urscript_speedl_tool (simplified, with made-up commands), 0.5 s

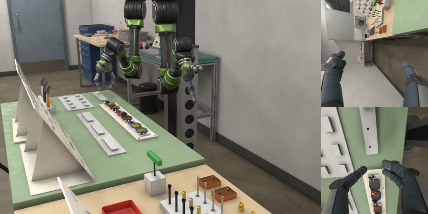R -310 463 1868, 0 100 0, 91 0 42, 33, tips 0 -26 146, 12 25 146, -12 25 146. L 140 343 1397, 23 31 -92, -8 95 30, 126, tips 0 75 145, 12 -74 147, -12 -74 147. Base. Camera 1429, -1 30 95, 100 2 0

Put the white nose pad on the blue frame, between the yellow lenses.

right: speedl(in_tool([0.206, -0.010, 0.044, 0.01, 0.00, 0.02]), a=5)
right: rq_move(186)
right: set_thumb([0.000, 0.000, 0.000])
right: set_index([0.000, 0.000, 0.000])
right: set_middle([0.000, 0.000, 0.000])
left: speedl(in_tool([0.000, 0.000, 0.000, 0.00, 0.00, 0.00]), a=5)
left: rq_move(0)
left: set_thumb([0.000, 0.000, 0.000])
left: set_index([0.000, 0.000, 0.000])
left: set_middle([0.000, 0.000, 0.000])
set_base([0.000, 0.000, 0.000])
